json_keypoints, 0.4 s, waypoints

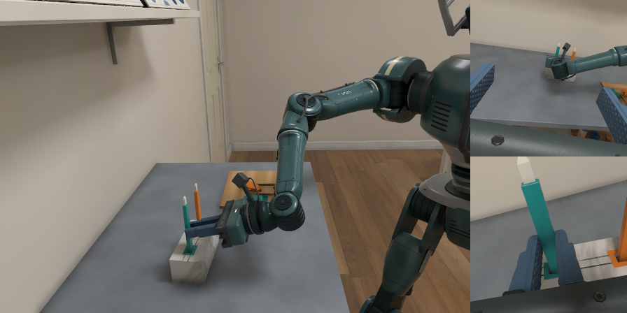R 701 -306 114, 63 -73 -26, -76 -65 0, 15. L 382 170 364, 65 -75 -14, -76 -65 -6, 110. Base. Camera 1025 264 534, -58 -73 -37, -77 63 -5
{"right": {"points": [625.6, -218.2, 145.7, 714.7, -294.2, 114.1, 687.9, -317.4, 114.3]}, "left": {"points": [304.4, 259.6, 380.6, 332.5, 127.7, 359.7, 431.5, 211.6, 367.5]}, "base": [0.0, 0.0, 0.000]}

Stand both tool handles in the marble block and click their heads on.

{"right": {"points": [626.1, -218.4, 134.5, 709.1, -299.7, 102.9, 693.9, -312.8, 103.1]}, "left": {"points": [304.4, 259.5, 380.6, 332.4, 127.6, 359.8, 431.4, 211.5, 367.5]}, "base": [-0.2, -0.1, 0.000]}
